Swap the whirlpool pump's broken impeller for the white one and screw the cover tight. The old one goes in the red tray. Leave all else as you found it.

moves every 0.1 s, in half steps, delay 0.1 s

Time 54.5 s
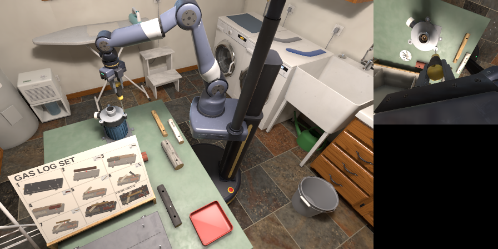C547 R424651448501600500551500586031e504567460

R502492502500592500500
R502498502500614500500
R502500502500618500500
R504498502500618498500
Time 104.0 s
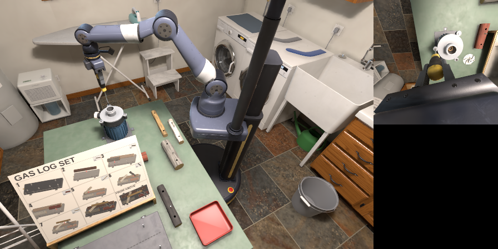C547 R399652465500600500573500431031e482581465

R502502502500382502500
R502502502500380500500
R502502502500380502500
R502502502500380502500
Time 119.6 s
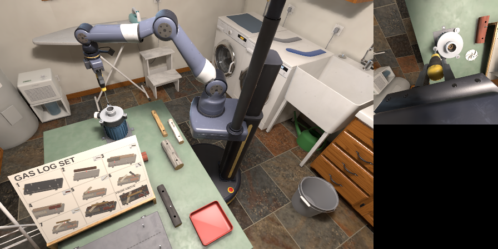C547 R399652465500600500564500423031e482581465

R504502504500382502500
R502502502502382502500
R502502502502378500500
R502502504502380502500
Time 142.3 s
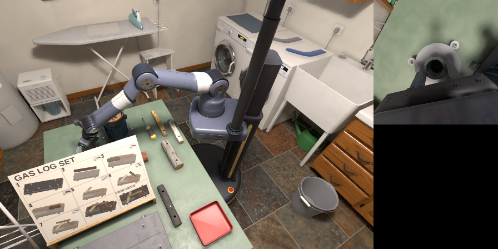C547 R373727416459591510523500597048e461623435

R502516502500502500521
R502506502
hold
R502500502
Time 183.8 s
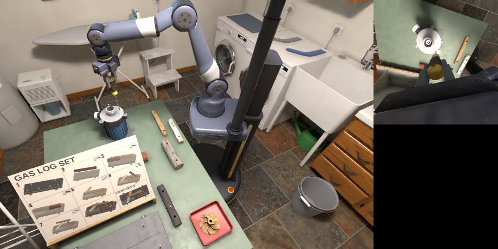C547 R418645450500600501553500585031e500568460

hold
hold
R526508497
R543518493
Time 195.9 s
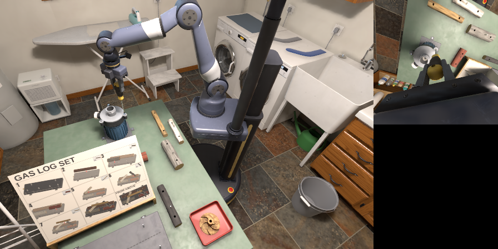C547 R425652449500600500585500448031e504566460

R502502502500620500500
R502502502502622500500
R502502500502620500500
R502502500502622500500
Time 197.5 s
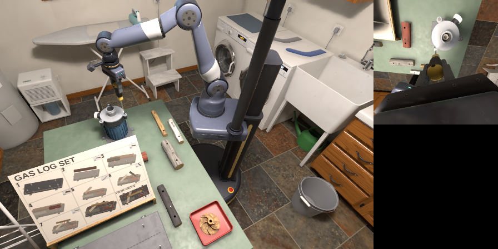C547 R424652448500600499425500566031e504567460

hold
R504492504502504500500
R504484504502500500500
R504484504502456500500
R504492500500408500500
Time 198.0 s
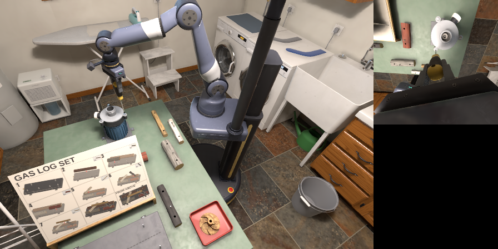C547 R425650448500600500426500567031e504566460

R504498500500386500500
R504498502500380500500
R504498504500382500500
R504498504498380500500
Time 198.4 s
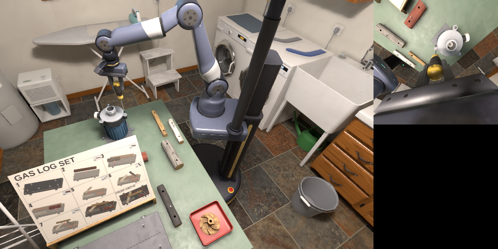C547 R425650448500600500400500496031e505566460

R502500504500380500500
R502500504500380500500
R502498504500380500500
R502498504500380500500
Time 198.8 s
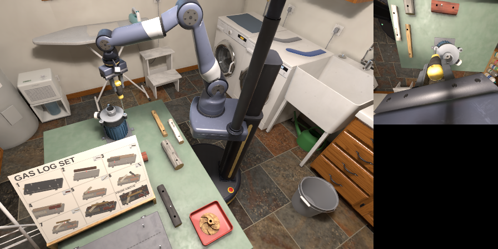C547 R425650448500600500441500420031e505566460

R502498504500382500500
R500498504500382500500
R500498504500382502500
R500500504500380502500
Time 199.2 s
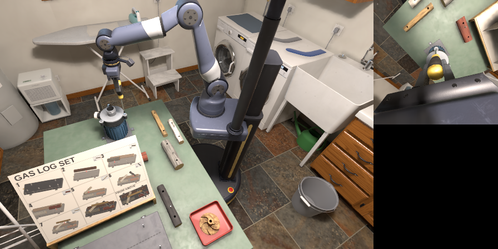C547 R425650449500600500525500403031e505566460

R500498502500380500500
R498498502500382500500
R498498502500380500500
R500498502500382502500
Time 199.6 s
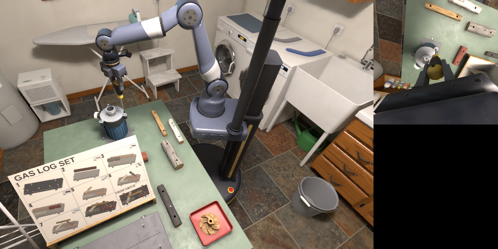C547 R425650449500600500592500460031e505566460

R500498500500382502500
R500498500500380500500
R500500498500380500500
R500500498498388500500
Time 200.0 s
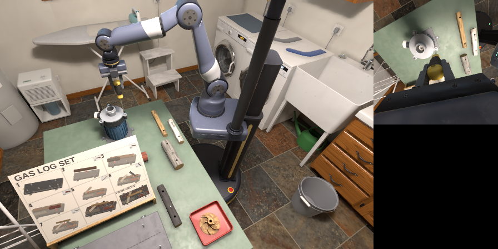C547 R425650449500600500589500546031e504566460

R500508500500430502500
R500516502500484502500
R502512502500546500500
R502504504500594500500
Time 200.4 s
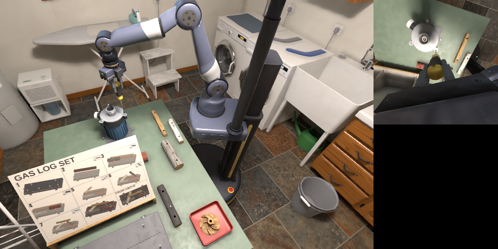C547 R424652448500600500555500584031e504567460

R504502504500614500500
R504502504500618500500
R504502504500622500500
R504502504500620500500
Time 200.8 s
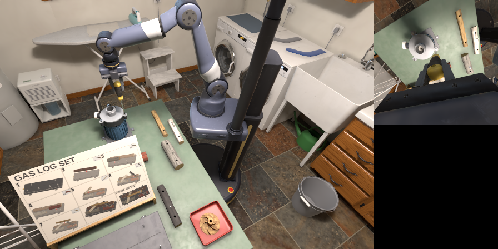C547 R425652449500600500598500522031e504566460

R502502502500620500500
R502502502500620500500
R502502502500620500500
R502502502500620500500
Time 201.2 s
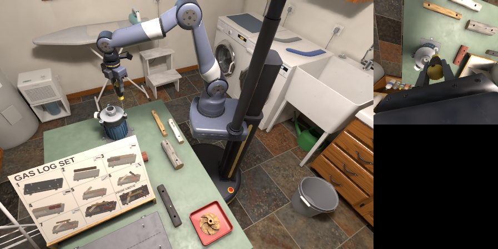C547 R425652449500600500579500438031e504566460

R502502500502620500500
R502502500502620500500
R502502502502620500500
R502502502502618500500
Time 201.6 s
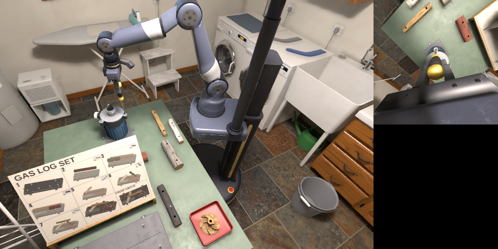C547 R426652448500600499501499400031e504566460

R500502502502622500500
R500502502502622500500
R500502502502620500500
R500502502502618498500
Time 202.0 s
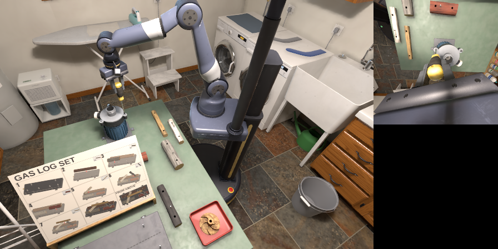C547 R425652448500600499423499436031e504566460

R498502502502620498500
R498502502502620498500
R500502504502618498500
R500502504502612498500
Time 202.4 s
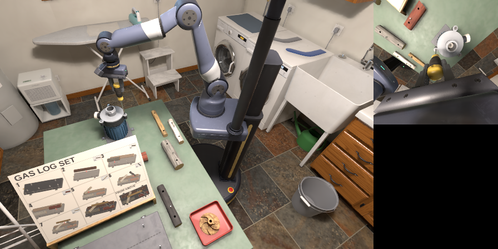C547 R425652447500600499402500519031e504567460

R502502504502570498500
R502502504502526500500
hold
hold
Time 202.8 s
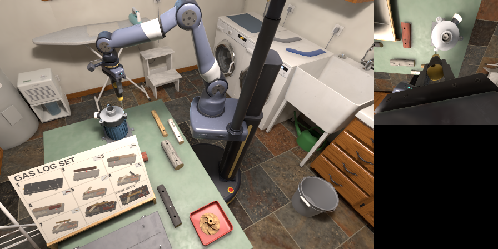C547 R424652448499600499425500566031e504567460

R502492504502504498500
R502484504502498498500
R504484502502456500500
R504494500500408500500
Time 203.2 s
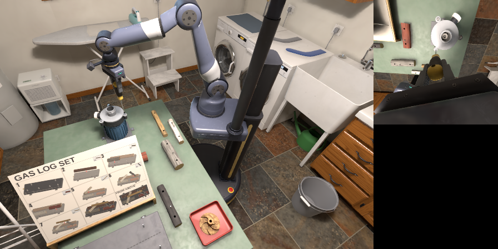C547 R424651448500600500425500567031e504566460

R504498502500386500500
R504498502500382500500
R504498502498382502500
R504498504498382500500
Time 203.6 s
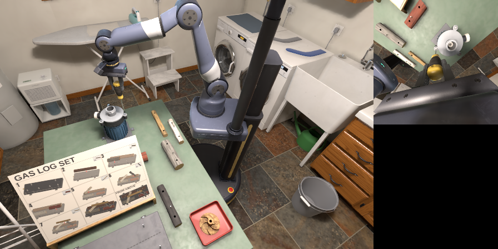C547 R425650448500600500400500495031e504566460

R505498506500382500500
R502498504500380500500
R502498504500382502500
R502500504500382502500
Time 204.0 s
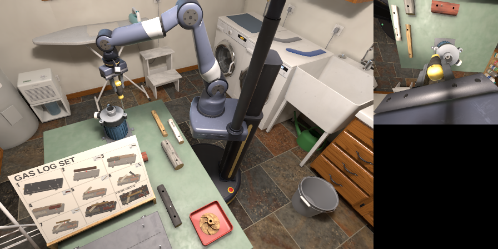C547 R425650448500600500441500419031e505566460

R502500504500380500500
R500498504500380500500
R500498504500380500500
R500498504500380502500
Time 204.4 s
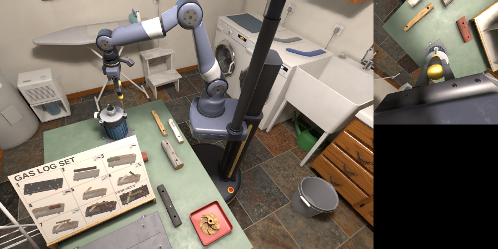C547 R425650449500600500526500403031e505566460

R498498502500380502500
R498498502500382502500
R500498502500380500500
R500498502500380500500
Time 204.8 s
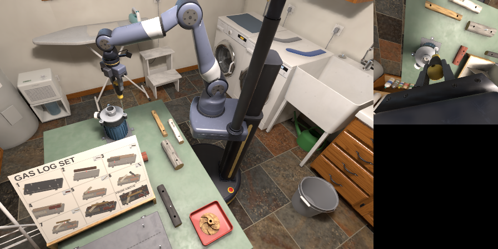C547 R425650449500600500591500459031e505566460

R498498500500382502500
R498498500500380502500
R500498498500380502500
R502500498500388500500
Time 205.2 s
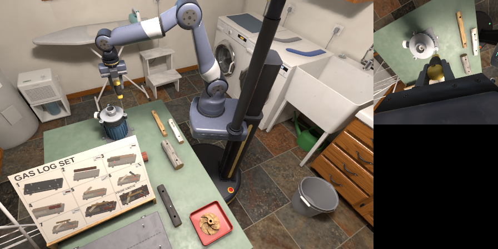C547 R424650449500600500589500546031e504566460

R502508500500430500500
R500516502500482500500
R502512502500546500500
R504504504500594500500
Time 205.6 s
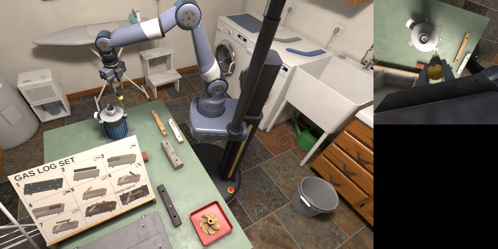C547 R424652449500600500554500584031e503567460

R504502504500614500500
R504502504500620500500
R504502504500620500500
R504502504500622500500
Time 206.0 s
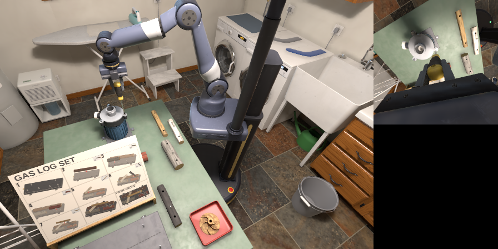C547 R425652449500600500597500523031e504567460

R502502502500620500500
R502502502500622500500
R502502502500620500500
R502502502502620500500
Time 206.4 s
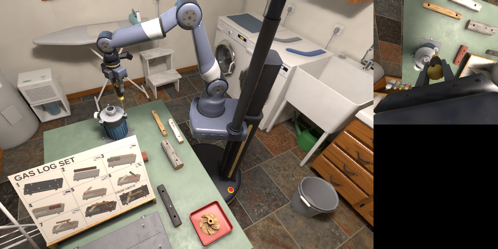C547 R425652449500600500578499438031e504566460

R502502500502620500500
R502502500502618500500
R502502502502622500500
R502502502502622500500
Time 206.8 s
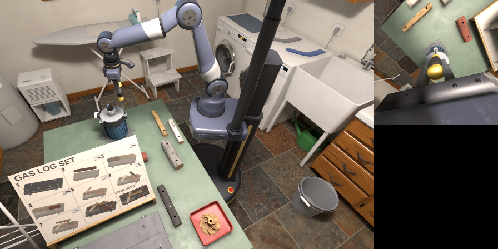C547 R426652448500600499502499400031e504566460

R500502502502618500500
R500502502502620500500
R500502502502620500500
R500502502502620498500
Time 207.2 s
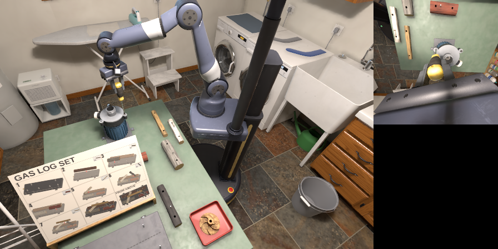C547 R425652448500600499423499436031e504566460

R498502502502620498500
R500502502502620498500
R500502504502622498500
R500502504502610498500
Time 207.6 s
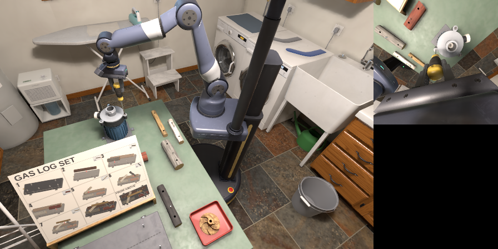C547 R425652447500600499402500520031e504566460

R500502504502572498500
hold
hold
R504502504502502500500
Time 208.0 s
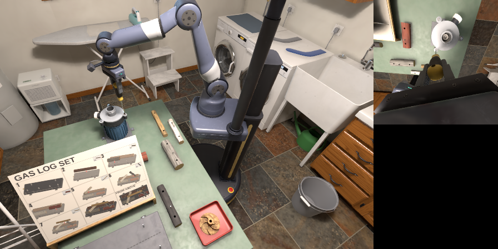C547 R424652448500600499425500566031e504567460

hold
hold
R502492504502504498500
R502484504502498498500
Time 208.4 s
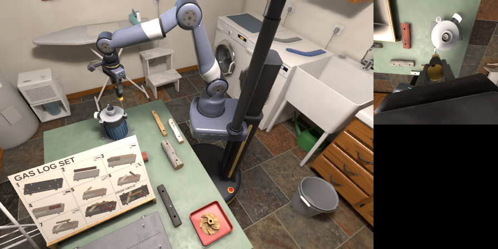C547 R425652448499600499425500567031e504566460

R504484504502456498500
R504494500500408500500
R504498500500386502500
R504498502500382500500
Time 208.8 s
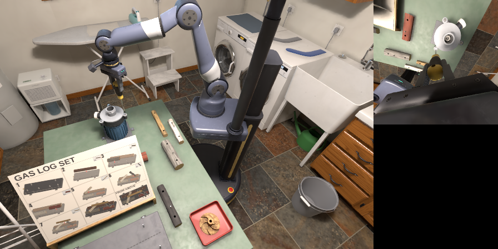C547 R425650448500600500408500539031e504566460

R504498504500380500500
R504500504500380500500
R504498504500382500500
R502498504500382500500
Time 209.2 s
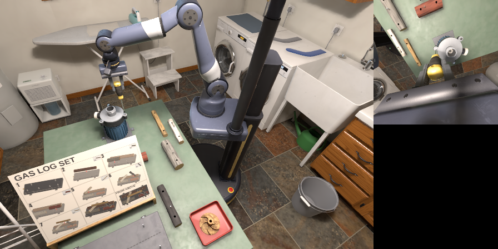C547 R425650448500600500412500453031e505566460

R502498504498380500500
R502498504500382500500
R502498504500380500500
R500498504500380500500
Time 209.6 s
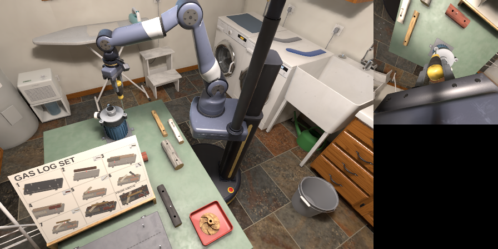C547 R426650448500600500481500402031e505566460

R500500504500380502500
R500500504500382502500
R500498502500380500500
R498498502500380500500
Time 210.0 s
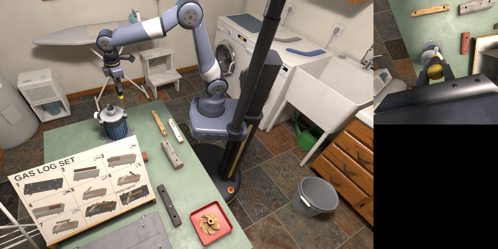C547 R425650449500600500565500424031e505566460

R498498502500380500500
R498498500500380502500
R500498500500380502500
R500498500500382500500
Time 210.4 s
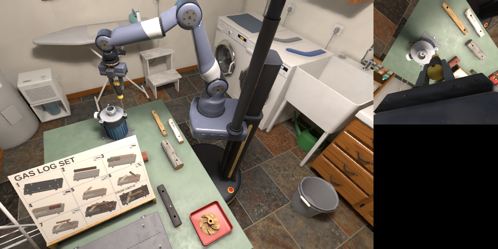C547 R425650449500600500600500504031e504566460

R500498500500380500500
R500500498500388502500
R502508500500432502500
R502516502500482500500
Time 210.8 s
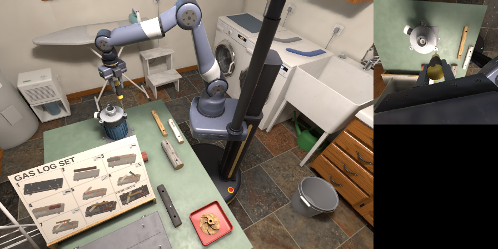C547 R424650449500600500562500579031e504566460

R502512502498544500500
R502504504500594500500
R502502504500614500500
R502502504500620498500
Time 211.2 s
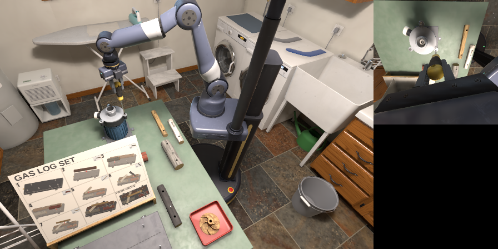C547 R424652449500600500579500562031e504567460

R502502504500620500500
R504502502500620500500
R504502502500620500500
R502502502500620500500
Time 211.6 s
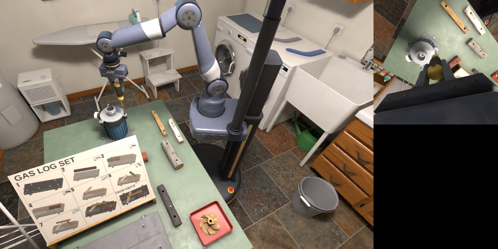C547 R425652449500600500598500478031e504567460

R502502502502620500500
R502502502502620500500
R502502502502618500500
R502502502502612500500
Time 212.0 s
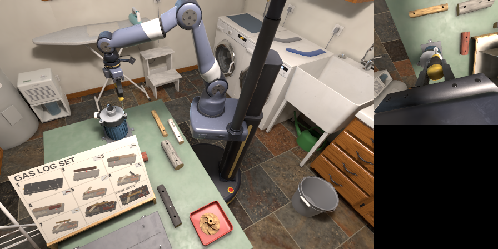C547 R425652448500600499545499410031e504566460

R502502502502572500500
hold
hold
hold
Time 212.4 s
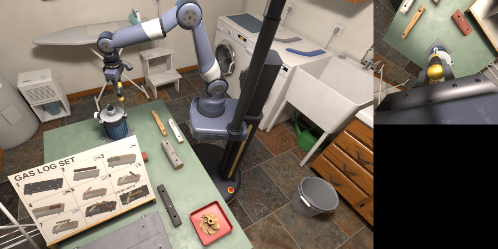C547 R426652448500600499493499400031e504566460

R500502502502550500500
R500502502502600500500
R500502502502618500500
R500502502502620500500
